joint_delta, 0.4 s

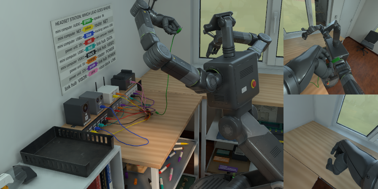R joints 128 82 -91 141 -109 102 -62, 397 -336 267, 35 21 -91, 52 -85 0, 6, tips 18 32 107, 18 63 107, 7 44 74, -10 40 66, -21 39 59. L joints 170 55 -119 89 12 114 173, 195 248 554, -70 0 -71, 0 100 0, 0, tips 16 -39 107, 19 -53 109, 6 -45 62, -10 -44 56, -23 -42 51. Torso joints 191. Base. Camera -786 1531 907, 65 -66 -38, -73 -68 -6

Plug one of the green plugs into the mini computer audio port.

R500500500500500500500499t500500500i500500500m500500500r500500500l501500500 L500500500500500500500501t503484490i504516488m500500500l501500500 B500500500
